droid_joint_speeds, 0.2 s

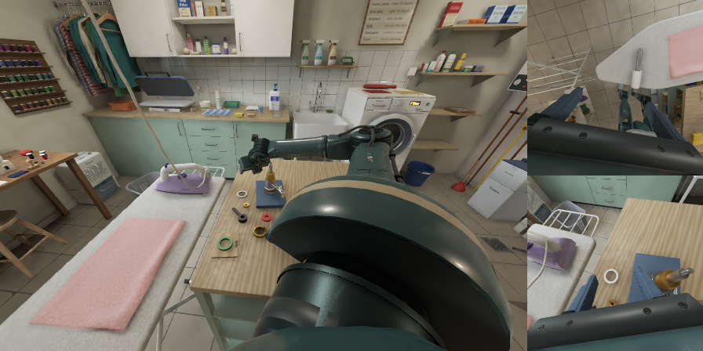R joints 67 91 -80 98 -128 49 58, 473 -601 168, 56 -38 -74, -55 -83 1, 63. L joints -24 136 37 88 131 -94 25, 436 322 427, 0 0 -100, 0 -100 0, 110. Torso joints 478. Base. Head -58 33. Camera 76 -76 566, 44 -71 -55, -85 -53 0

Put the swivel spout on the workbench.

[0.00, 0.58, 0.10, 0.37, 0.28, 0.11, -0.08, 0.43, 0.00, 0.00, 0.00, 0.00, 0.00, 0.00, 0.00, 0.00, 0.000, 0.000, 0.000, 0.00, 0.00, 0.00]
